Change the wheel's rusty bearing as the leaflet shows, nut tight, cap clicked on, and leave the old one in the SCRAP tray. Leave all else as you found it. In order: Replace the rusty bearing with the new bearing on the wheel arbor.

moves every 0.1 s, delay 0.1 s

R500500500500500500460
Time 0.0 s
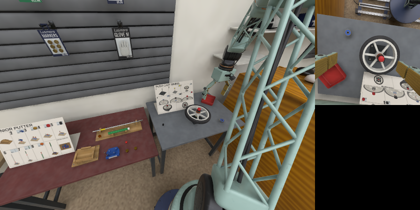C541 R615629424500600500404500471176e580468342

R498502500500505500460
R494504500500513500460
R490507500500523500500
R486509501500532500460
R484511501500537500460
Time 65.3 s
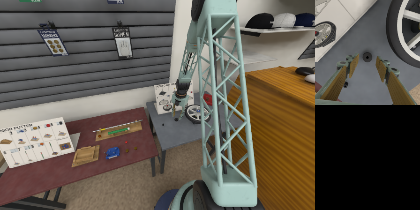C541 R546683422500600500581500441058e545490375

R499525499
R499518499
R500509500
R500504500
hold
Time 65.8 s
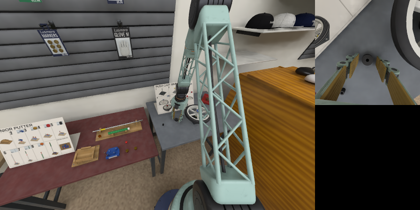C541 R546692421500600500581500441058e545496380

R500500500500500500460
R500500500500500500460
R500500500500500500460
hold
R500500500500500500460
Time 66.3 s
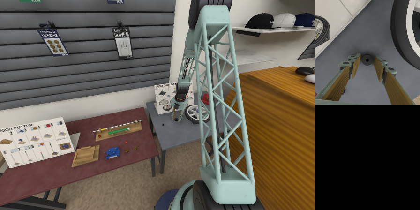C541 R546692421500600500581500441039e545496381

R500500500500500500465
hold
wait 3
R500487500
R500472500
R500452500
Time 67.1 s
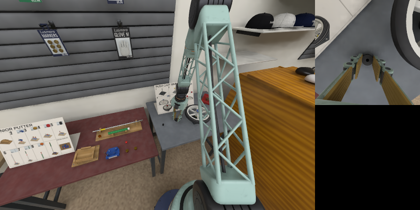C541 R546690421500600500581500441034e545495379

R502442500
R513439501499499500500
R527444503499498500500
R544460505498497501500
R557475505498496500500
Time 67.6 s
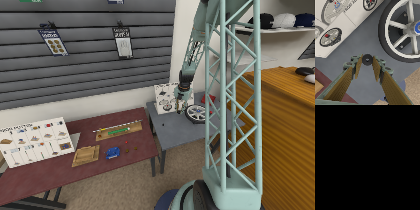C541 R551663422500600501582501442034e548477361

R565486507499496500500
R567489506500496499500
R566490506500495498500
R561493505500495497500
R545502504500497497500
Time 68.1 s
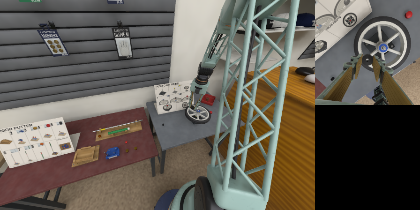C541 R582653424498600500586502449034e567474355

R528510503
R512510501
R504504500500499498500
hold
hold
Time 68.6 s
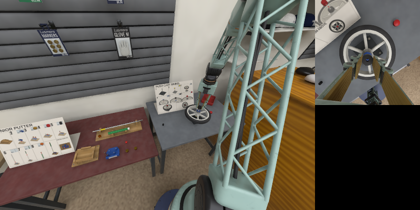C541 R595655425500600500587500451034e574477357

R500505500
R500510500
R500513500
R500513500
R500512500
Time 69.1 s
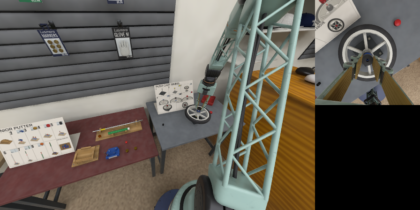C541 R595659425500600499588500452034e575479359

R500511500
R500506500
hold
hold
R500502500500518500500
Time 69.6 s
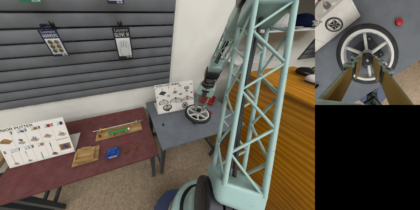C541 R595662425500600500588500452034e575481361

R500502500500535500500
R500502500500543500500
R500502500500544500500
R500502500500544500500
R500502500500544500500
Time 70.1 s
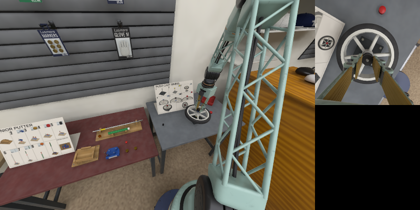C541 R595662425500600500550500413034e575481361

R500502500500544500500
R500502500500544500500
R500502500500544500500
R500502500500544500500
R500502500500544500500
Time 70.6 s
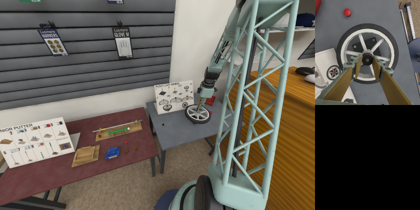C541 R595662425500600500474500404034e575481361

R500502500500543500500
R500502500500544500500
R500502500500544500500
R500502500500544500500
R500502500500544500500
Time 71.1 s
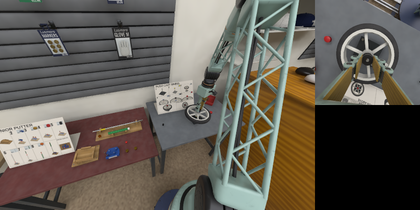C541 R595662425500600500413500450034e575481361

R500502499500544500500
R500502499500544500500
R500502499500544500500
R500502500500544500500
R500502500500544500500
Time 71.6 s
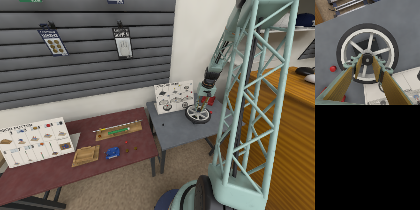C541 R595662425500600500403500526034e575481361

R500502500500543500500
R500502500500543500500
R500502500500544500500
R500502500500544500500
R500502500500544500500
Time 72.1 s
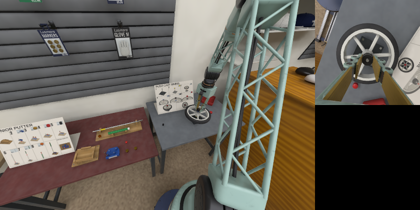C541 R595662425500600500449500586034e575481361

R500502500500544500500
R500501500500544500500
R500501500500544500500
R500501500500544501500
R500501500501544500500
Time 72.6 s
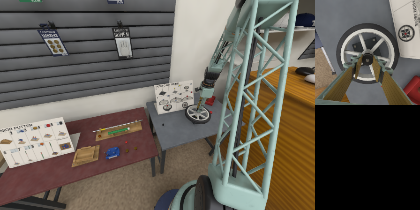C541 R595663425500600500525500597034e575481361

R500501500500543500500
R499501500500543500500
R500501500500543500500
R500501500501544500500
R500501500500544500500
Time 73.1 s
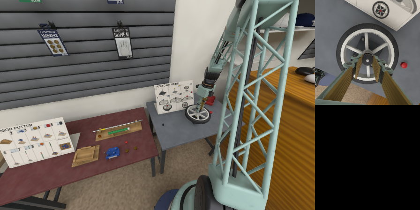C541 R595663425500600500586500551034e575481361

R500501500500543500500
R500501500500534500500
R500501500500517500500
hold
R500501500500500500500
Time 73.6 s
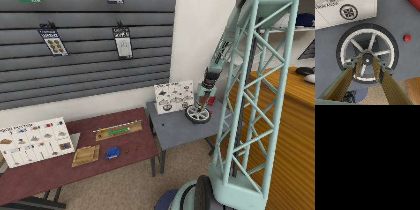C541 R595663425500600500600500491034e575481361

hold
hold
R500501500500499500511
hold
hold
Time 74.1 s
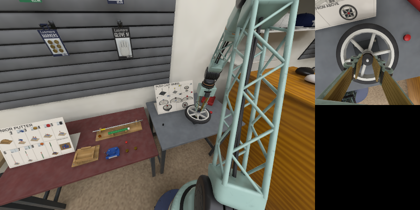C541 R595663425500600500600500491034e575481361

hold
hold
hold
R500500500500491500500
R500500500500475500500
R500500500500462500500
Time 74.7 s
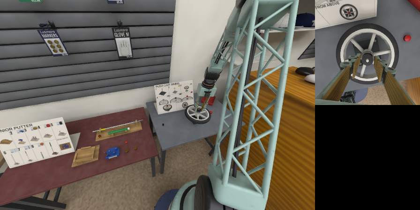C541 R595663425500600500600500496045e576481361

R500500500500458500500
R500500500500457500500
R500500500500458500500
R500500500500458500500
R500500500500458500500
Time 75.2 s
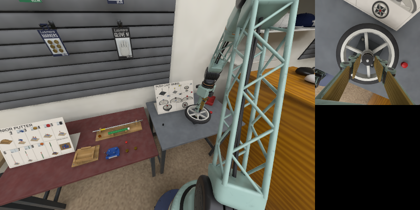C541 R595663425500600500578500563045e576481361

R500500500500457500500
R500500500500458500500
R500500500500458500500
R500500500500458500500
R500500500500458500500
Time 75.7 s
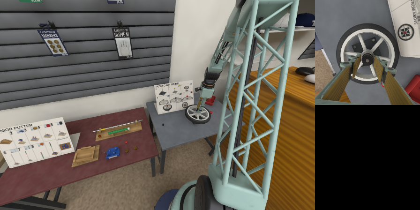C541 R595663425500600500513500599045e576481361

R500500500500458500500
R500500500500457500500
R500500500500458500500
R500500500500458500500
R500500500500458500500
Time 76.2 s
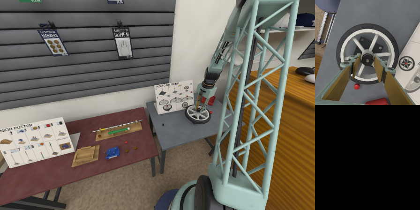C541 R595663425500600500440500580045e576481361

R500500500500458500500
R500500500500458500500
R500500500500458500500
R500500500500458499500
R500500500500457499500
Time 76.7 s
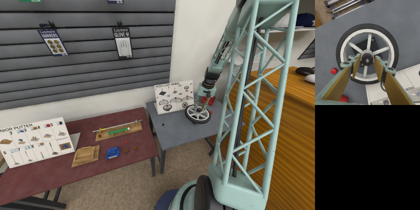C541 R595663425500600500401500517045e576481361

R500499500500457500500
R500499500500458500500
R500500500500458500500
R500500500500458500500
R501500500500458500500
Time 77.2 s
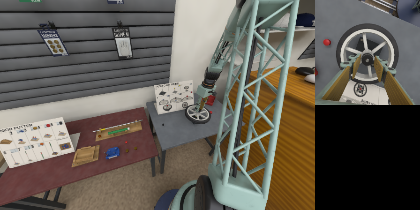C541 R595663425500600500418500443045e576481361

R500500500500458500500
R500500500500458500500
R500500500500458500500
R500500500500458500500
R500500501500462500500
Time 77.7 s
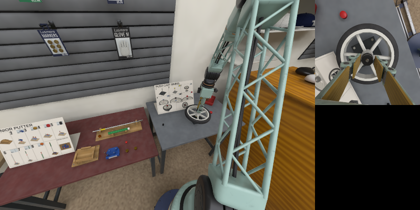C541 R595663425500600500480500402045e576481361

R500500500500477500500
R500500500500491500500
hold
R500500500500501500460
R500500500500501500460
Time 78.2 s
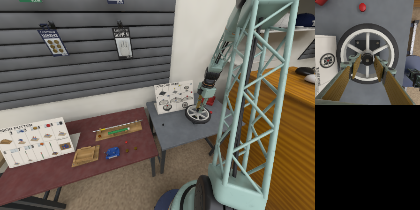C541 R595663425500600500516500401045e576481361

R500500500500500500460
R500500500500500500464
R500500500500504500500
R500500500500519500500
R500500500500534500500
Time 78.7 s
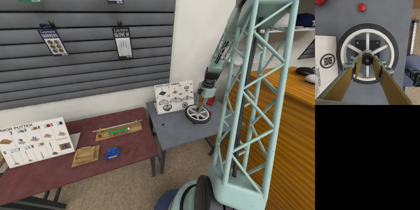C541 R595663425500600500514500401035e576481361

R500500500500542500500
R500500500500543500500
R500500500500543500500
R500500500500543500500
R500500500500543500500
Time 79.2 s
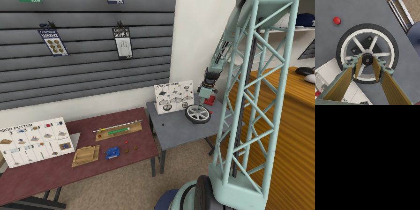C541 R595663425500600500447500415035e576481361

R500500500500543500500
R500500500500543500500
R500500500500543500500
R500500500500543500500
R500500500500543500500
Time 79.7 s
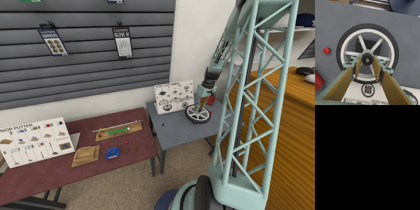C541 R595663425500600500403500477035e576481361

R500500500500543500500
R500500500500543500500
R500500500500543500500
R500500500500543500500
R500500500500542500500
